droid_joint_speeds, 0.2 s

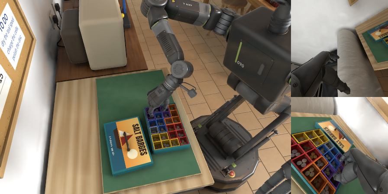R joints 119 30 -122 123 -127 69 -74, 470 -95 40, 0 -2 -100, 100 -4 0, 23, tips 16 20 124, 15 72 125, 7 45 63, -10 43 56, -22 42 51. L joints 114 77 -68 116 86 -93 37, 437 357 282, 0 0 -100, -100 0 0, 96, tips 15 12 123, 21 -106 124, 4 -106 125, -13 -107 122, -28 -104 102. Torso joints 191. Base. Camera 779 348 765, -32 -57 -76, -87 49 0

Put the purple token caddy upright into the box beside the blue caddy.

[0.01, 0.03, -0.01, 0.00, 0.00, -0.06, -0.10, 0.92, -0.005, -0.007, 0.003, 0.000, 0.007, 0.003, 0.000, 0.000, 0.000, 0.000, 0.000, 0.000, 0.000, 0.000, 0.000, 0.00, 0.00, 0.00, 0.00, 0.00, 0.00, 0.00, 0.00, 0.000, 0.000, 0.000, 0.000, 0.000, 0.000, 0.000, 0.000, 0.000, 0.000, 0.000, 0.000, 0.000, 0.000, 0.000, 0.000, 0.000, 0.000, 0.00]
